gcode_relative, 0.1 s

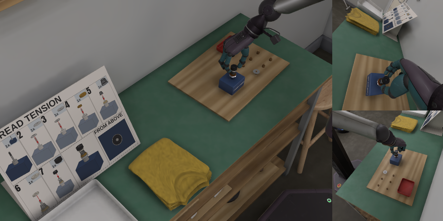R 550 18 110, 0 0 -100, 44 90 0, 30, tips 15 24 124, 24 69 125, 6 69 125, -10 40 66, -21 39 60. Base. Camera -57 991 1186, 45 -46 -76, -72 -69 0

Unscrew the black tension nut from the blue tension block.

G91 G1 X0.0 Y0.0 Z0.0 A0.0 B0.0 C0.0 S23.7
M100 (thumb) 0.0 4.7 0.3
M100 (index) 0.0 -3.8 -0.5
M100 (middle) 0.0 -5.0 0.0
